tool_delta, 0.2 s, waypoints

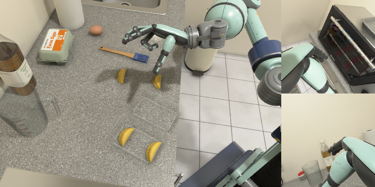R 25 469 460, -70 45 -56, -72 -38 59, 96, tips 15 -12 123, 23 104 125, 6 106 125, -10 40 67. L 234 490 -141, -48 58 66, 55 -39 74, 96, tips 15 12 123, 21 -106 124, 4 -106 125, -13 -107 122. Camera 1613, 4 82 57, 100 -5 0

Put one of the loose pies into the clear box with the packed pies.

R444530498521494492476t500515501i501482501m500484500r500501499 L501500500500500500500
